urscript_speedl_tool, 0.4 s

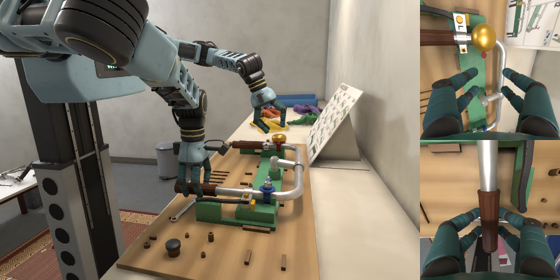R -54 297 615, -2 100 0, -32 -1 -95, 23, tips 19 -21 131, 19 19 131, -19 20 131, -19 -20 131. L 209 202 878, 36 93 -12, 88 -37 -29, 40, tips 18 28 131, 19 -28 131, -19 -28 131, -19 28 131. Base. Camera 364, -2 26 96, 100 6 0

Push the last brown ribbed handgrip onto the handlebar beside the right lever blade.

speedl(in_tool([0.080, -0.002, -0.002, 0.00, 0.00, 0.00]), a=5) # right
rq_move(235) # right
set_thumb([0.000, 0.000, 0.000]) # right
set_index([0.000, 0.000, 0.000]) # right
set_middle([0.000, 0.000, 0.000]) # right
set_ring([0.000, 0.000, 0.000]) # right
speedl(in_tool([0.000, 0.000, 0.000, 0.00, 0.00, 0.00]), a=5) # left
rq_move(165) # left
set_thumb([0.000, 0.000, 0.000]) # left
set_index([0.000, 0.000, 0.000]) # left
set_middle([0.000, 0.000, 0.000]) # left
set_ring([0.000, 0.000, 0.000]) # left
set_base([0.000, 0.000, 0.000])
